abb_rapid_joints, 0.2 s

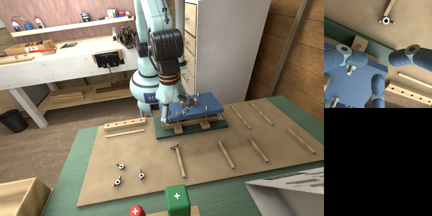R joints -5 24 94 0 55 98, 503 42 154, -1 0 -100, -6 -100 0, 30, tips 0 -23 132, 20 11 133, -20 11 132. Torso joints 285. Base. Camera 918 -15 522, -79 4 -61, 14 98 -11
MoveAbsJ [-4.6,23.6,94.3,-0.4,55.3,98.1], vmax, fine, tool0;
g_MoveTo 29.8;
Set_thumb [0.0,-22.6,132.4];
Set_index [20.2,11.5,132.7];
Set_middle [-19.8,11.4,132.4];
Set_torso [284.7];
Set_base [0.0,0.0,0.0];

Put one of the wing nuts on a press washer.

MoveAbsJ [-3.8,29.5,88.4,-0.5,54.8,101.7], vmax, fine, tool0;
g_MoveTo 29.9;
Set_thumb [0.0,-22.8,132.5];
Set_index [20.3,11.5,132.6];
Set_middle [-20.4,11.3,132.4];
Set_base [0.0,-0.1,0.0];
